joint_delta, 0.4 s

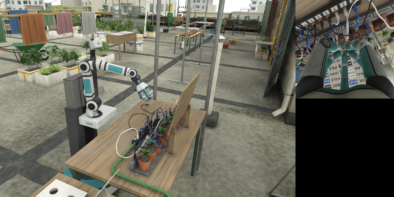R joints -17 -13 114 -14 44 9, 558 107 242, 61 1 -80, 77 25 59, 21, tips 0 -20 145, 17 -5 144, 11 15 144, -11 14 144, -17 -5 144. Torso joints 480. Base. Camera 1231 -1438 983, -37 84 -40, 91 42 3

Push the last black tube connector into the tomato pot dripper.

R418501440505518288510t500496503i505498503m504504503r497505503l494498503
